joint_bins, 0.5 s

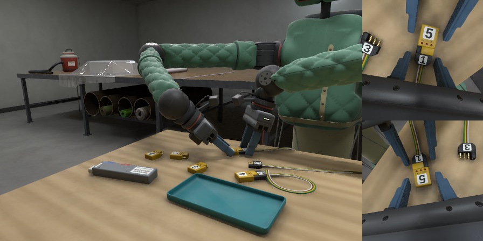R joints 93 43 -107 100 -40 71 -93, 692 -95 18, -52 54 -67, 72 69 0, 50. L joints 97 30 -105 120 -104 64 48, 650 -52 16, 21 -22 -95, -72 -69 0, 47. Torso joints 531. Camera 1352 275 288, -75 -62 -24, -63 77 -2

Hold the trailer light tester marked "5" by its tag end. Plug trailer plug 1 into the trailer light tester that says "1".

127 128 128 128 128 128 128 23 127 129 128 129 126 126 129 15 128
